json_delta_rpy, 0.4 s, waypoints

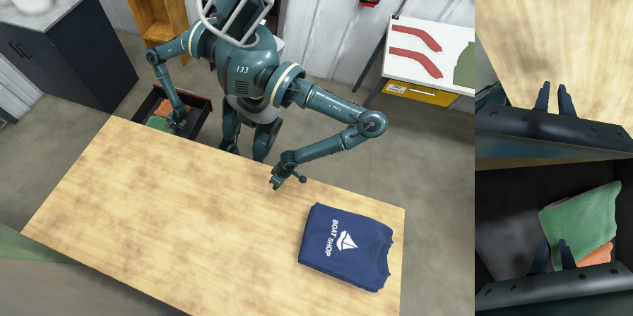R 281 -387 706, 22 -36 -91, 28 -86 41, 22. L 258 378 921, 17 0 -99, 99 0 17, 17. Base. Camera 652 517 1936, -34 -32 -88, -65 76 -3

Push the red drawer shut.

{"right": {"position": {"x": -5.8, "y": 11.6, "z": 18.3}, "rotation": {"roll": 2.8, "pitch": 2.2, "yaw": 0.6}}, "left": {"position": {"x": -0.1, "y": -0.3, "z": -0.4}}, "base": {"forward": -0.3, "left": -0.8, "turn_left": 0.0}}
